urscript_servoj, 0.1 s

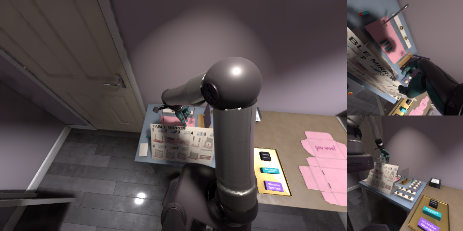R joints -45 35 5 104 -36 51 44, 369 250 290, -29 -57 -77, 83 24 -50, 32, tips 15 23 124, 24 70 125, 6 70 125, -10 40 66, -21 39 60. Torso joints 835. Base. Camera 6 182 946, 49 19 -85, 36 -93 0
servoj([-0.7877, 0.6141, 0.0933, 1.8146, -0.6259, 0.8896, 0.7609])
rq_move(171)
set_thumb([0.015, 0.023, 0.124])
set_index([0.024, 0.070, 0.125])
set_middle([0.006, 0.070, 0.125])
set_ring([-0.010, 0.040, 0.066])
set_little([-0.021, 0.039, 0.060])
set_torso([0.835])
set_base([0.000, 0.000, 0.0000])

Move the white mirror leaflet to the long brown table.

servoj([-0.7922, 0.6232, 0.0940, 1.8208, -0.6283, 0.8782, 0.7670])
rq_move(170)
set_thumb([0.014, 0.023, 0.124])
set_little([-0.021, 0.040, 0.060])
